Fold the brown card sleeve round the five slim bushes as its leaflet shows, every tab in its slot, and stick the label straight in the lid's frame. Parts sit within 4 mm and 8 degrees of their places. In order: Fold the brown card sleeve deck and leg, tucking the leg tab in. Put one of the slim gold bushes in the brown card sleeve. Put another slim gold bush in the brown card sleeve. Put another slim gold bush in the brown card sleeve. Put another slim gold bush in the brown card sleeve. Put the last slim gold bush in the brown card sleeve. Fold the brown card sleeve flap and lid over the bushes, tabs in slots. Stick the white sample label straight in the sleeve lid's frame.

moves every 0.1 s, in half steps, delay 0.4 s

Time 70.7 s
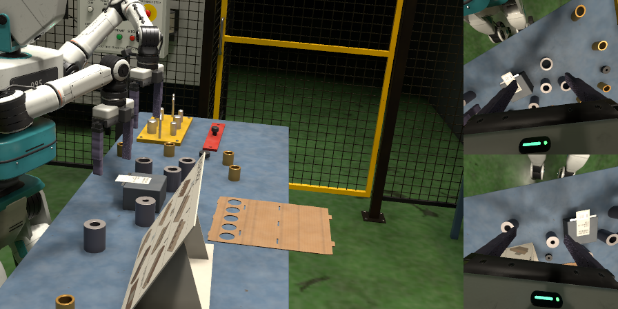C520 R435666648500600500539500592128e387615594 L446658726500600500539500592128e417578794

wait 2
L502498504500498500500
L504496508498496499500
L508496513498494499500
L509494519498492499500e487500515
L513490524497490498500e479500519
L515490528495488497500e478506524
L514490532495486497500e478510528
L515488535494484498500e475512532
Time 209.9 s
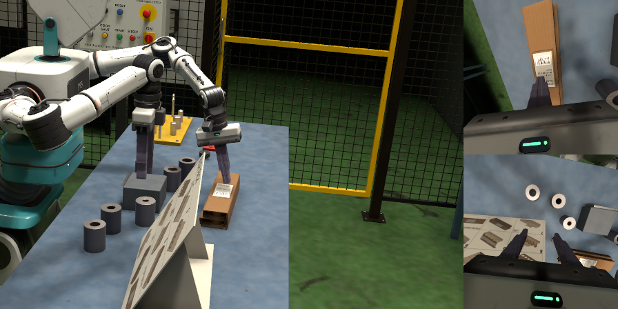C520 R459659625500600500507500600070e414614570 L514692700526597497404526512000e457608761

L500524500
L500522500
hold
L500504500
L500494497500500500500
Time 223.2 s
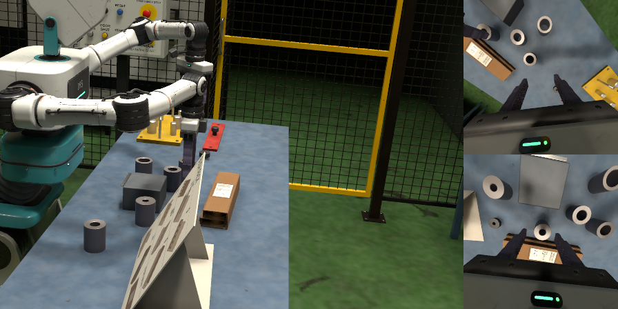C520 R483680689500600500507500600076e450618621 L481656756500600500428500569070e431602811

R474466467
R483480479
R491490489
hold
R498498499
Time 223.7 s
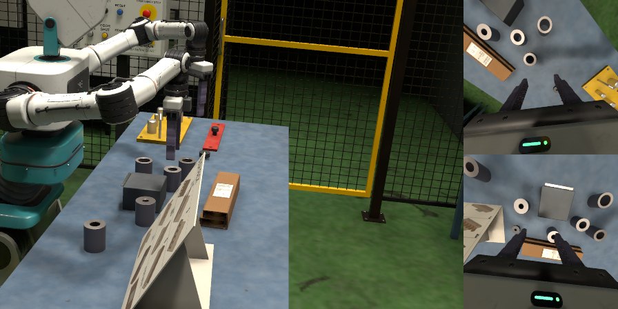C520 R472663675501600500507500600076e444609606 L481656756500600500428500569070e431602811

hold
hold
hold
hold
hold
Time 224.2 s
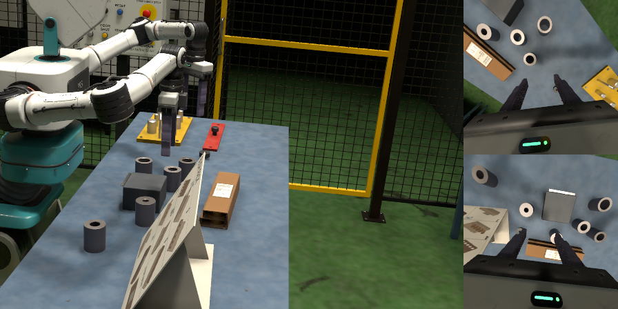C520 R470660672500600500507500600076e442608603 L481656756500600500428500569070e431602811

hold
hold
hold
hold
hold
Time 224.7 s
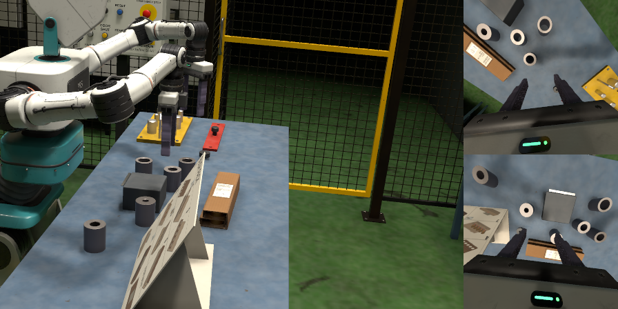C520 R470660672500600500507500600076e442607604 L481656756500600500428500569070e431602811

done
